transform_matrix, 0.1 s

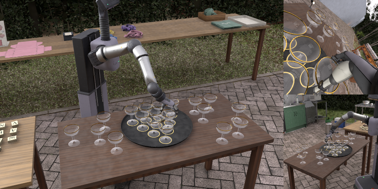R 596 -232 137, -1 0 -100, 94 34 -1, 81, tips 14 -14 102, 18 82 107, 3 80 106, -11 80 103. Base. Camera 1033 -1608 1055, -36 80 -48, 92 40 -3
matrix: -0.340 0.940 -0.009 0.596 0.940 0.340 0.004 -0.232 0.007 -0.007 -1.000 0.137; gripper: 0.081; thumb: 0.014 -0.014 0.102; index: 0.018 0.082 0.107; middle: 0.003 0.080 0.106; ring: -0.011 0.080 0.103
base: 0.000 0.000 0.000

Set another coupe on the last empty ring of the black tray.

matrix: -0.345 0.938 -0.016 0.597 0.938 0.346 0.014 -0.231 0.018 -0.010 -1.000 0.119; gripper: 0.068; thumb: 0.012 0.013 0.107; index: 0.016 0.068 0.108; middle: 0.004 0.070 0.105; ring: -0.010 0.074 0.103
